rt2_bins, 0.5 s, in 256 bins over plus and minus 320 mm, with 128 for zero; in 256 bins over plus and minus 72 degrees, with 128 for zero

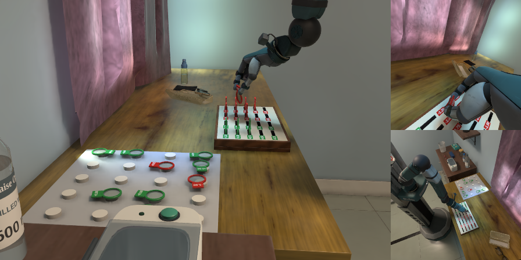R 567 -66 129, 37 28 -89, 78 -61 13, 9, tips 15 30 124, 16 62 125, 7 45 63. Base. Camera 85 833 354, 54 -77 -33, -82 -58 0

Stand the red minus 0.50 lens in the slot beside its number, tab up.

0 120 99 113 151 129 92 255 128 128 128 128 128 128 128 128 128 128 128 128
